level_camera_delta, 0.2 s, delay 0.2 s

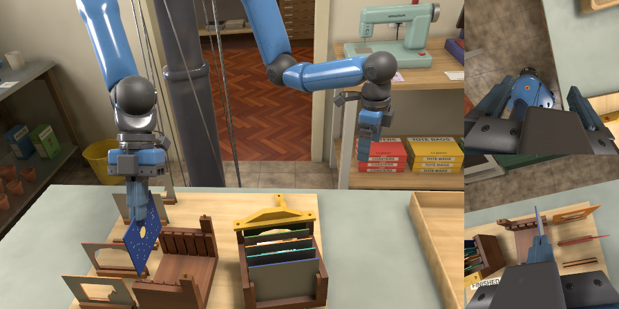R -229 448 482, -9 85 -52, -99 0 17, 1. L 313 554 785, 0 100 0, -55 0 -83, 94. Base. Camera 675, -6 57 82, 99 11 0

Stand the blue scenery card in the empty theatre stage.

R500523500500500500499 L500500500 B500500500
